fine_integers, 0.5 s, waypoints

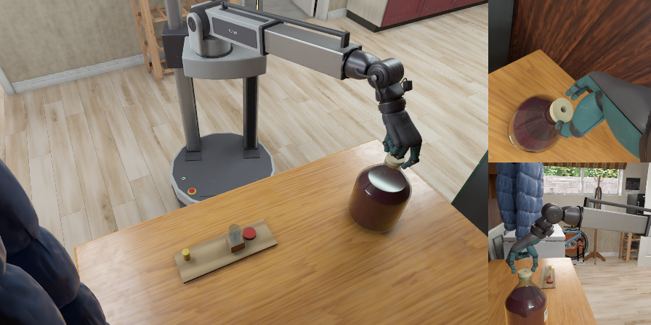R 762 511 1037, -1 0 -100, 90 43 -1, 54, tips 15 11 122, 24 81 123, 7 80 123, -9 30 74, -17 31 65. Camera 1407 59 1694, -70 3 -71, 6 100 -1
76200,51051,103705,-16774,-26508,62,5394,1492,1144,12211,2384,8052,12288,667,8025,12256,-857,2970,7373,-1740,3062,6477

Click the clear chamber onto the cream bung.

77230,46021,104862,-16773,-26511,59,5083,1546,1449,12191,2351,8052,12278,666,8010,12242,-862,3102,7789,-1763,3238,7029
